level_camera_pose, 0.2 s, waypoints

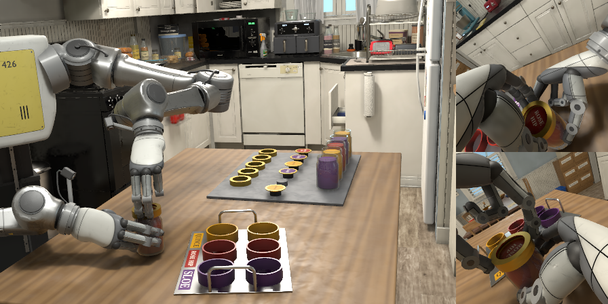R -196 441 1064, 67 47 57, 65 0 -76, 52, tips 13 17 134, 26 85 135, 7 86 135, -11 44 65. L -193 384 1066, 1 100 1, -9 -1 100, 55, tips 13 -15 134, 26 -86 136, 7 -86 136, -11 -44 66. Base. Camera 484, -1 25 97, 100 6 0
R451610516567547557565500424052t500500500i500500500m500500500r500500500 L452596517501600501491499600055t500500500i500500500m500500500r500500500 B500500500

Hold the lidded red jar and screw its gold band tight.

R451610516567547557565500424038t504542487i498477495m499477493r500501498 L452596516500600500534500594038t503464491i498517497m499518495r500499499
